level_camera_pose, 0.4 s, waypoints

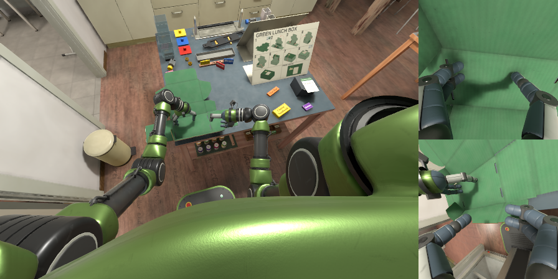R 37 704 416, -57 80 20, 82 58 4, 55, tips 0 -37 134, 12 35 135, -12 35 136. L -145 802 485, -1 100 0, 97 1 25, 84, tips 0 51 145, 12 -50 147, -12 -50 147. Base. Camera 821, 0 91 41, 100 0 0
R509676354443580520582558504055t500500500i500500500m500500500 L464701371499600500597501525084t500500500i500500500m500500500 B500500500

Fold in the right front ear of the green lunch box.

R510685343445581521581558490036t500512492i500490494m500490494 L464703371498600500597502525085t500503500m500500501 B501499500
